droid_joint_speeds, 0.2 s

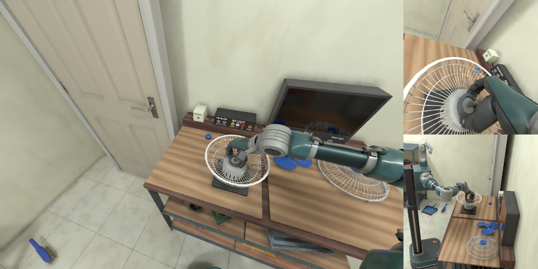R joints 101 76 -110 129 63 -51 41, 464 -203 134, 0 0 -100, 93 36 0, 47, tips 15 13 124, 24 75 125, 6 76 125, -10 42 56, -22 41 51. Torso joints 715. Base. Camera 136 -16 593, 74 -10 -67, -14 -99 0

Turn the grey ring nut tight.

[-0.20, -0.35, 0.15, 0.30, -0.95, -1.14, 2.29, 0.66, 0.000, 0.000, 0.000, 0.000, 0.000, 0.000, 0.000, 0.000, 0.000, 0.000, 0.000, 0.000, 0.000, 0.000, 0.000, 0.000, 0.000, 0.000, 0.00]
